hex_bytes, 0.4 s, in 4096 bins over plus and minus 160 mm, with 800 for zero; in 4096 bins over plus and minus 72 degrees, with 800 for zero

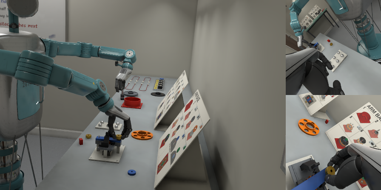R -69 450 1081, -1 100 -1, 95 1 32, 17, tips 15 31 124, 24 63 125, 6 63 125. L -104 387 1568, 0 100 0, 28 0 96, 20, tips 17 -22 106, 17 -72 107, 6 -43 74. Base. Camera 533, 2 24 97, 100 -7 0

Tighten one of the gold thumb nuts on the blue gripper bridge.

80480B7FC7F9804CA1FC980D80F8007F77DF7F18037EC7FE800800800800800800CA8800800800800800800800800800800800800
